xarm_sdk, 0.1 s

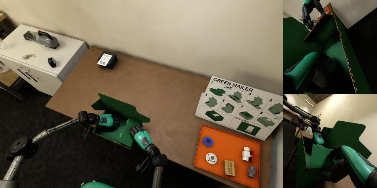R 573 -178 96, 26 51 -82, 54 62 57, 57, tips 15 11 124, 21 83 125, 4 83 125, -12 83 122, -28 86 109. L 617 11 18, 21 4 -98, -23 97 -1, 63, tips 15 -8 124, 21 -86 125, 4 -86 125, -13 -86 122, -27 -88 109. Base. Camera 385 -350 1027, 44 20 -87, 30 -95 -7
right.set_servo_cartesian([572.7, -177.8, 96.1, 145.3, -6.5, 143.5])
right.set_gripper_position(508)
right.move_thumb(15.3, 10.7, 124.2)
right.move_index(20.8, 83.4, 124.8)
right.move_middle(4.3, 82.6, 125.4)
right.move_ring(-12.4, 83.2, 121.9)
right.move_little(-27.5, 85.7, 109.3)
left.set_servo_cartesian([617.4, 10.8, 17.9, -179.4, 12.3, -166.3])
left.set_gripper_position(554)
left.move_thumb(14.7, -8.0, 124.3)
left.move_index(20.9, -85.6, 124.8)
left.move_middle(4.4, -85.6, 125.1)
left.move_ring(-12.6, -86.4, 121.9)
left.move_little(-27.3, -87.9, 109.3)
base.move(0.0, 0.0, 0.0)

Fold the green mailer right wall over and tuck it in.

right.set_servo_cartesian([576.6, -168.1, 87.9, 150.4, -4.2, 149.0])
right.set_gripper_position(503)
right.move_thumb(15.8, 11.2, 124.3)
right.move_index(20.8, 81.4, 125.8)
right.move_middle(4.3, 82.4, 125.3)
right.move_ring(-12.4, 82.7, 121.9)
left.set_servo_cartesian([617.8, 13.7, 8.4, -180.7, 12.0, -166.3])
left.set_gripper_position(547)
left.move_thumb(15.1, -8.4, 124.3)
left.move_index(22.2, -85.3, 125.8)
left.move_middle(3.9, -85.8, 125.1)
left.move_ring(-12.6, -86.5, 121.9)
left.move_little(-27.3, -87.3, 109.3)
